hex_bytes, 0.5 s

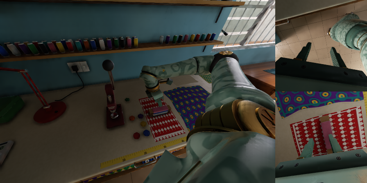R 125 402 386, 35 93 9, 25 0 -97, 46. L -331 368 -91, 1 100 0, 98 -1 -18, 59. Base. Head -45 40. Camera 633, 0 64 77, 100 0 0

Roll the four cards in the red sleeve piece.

7DD4788E581047D809A6480080080080080080075E800800800800800
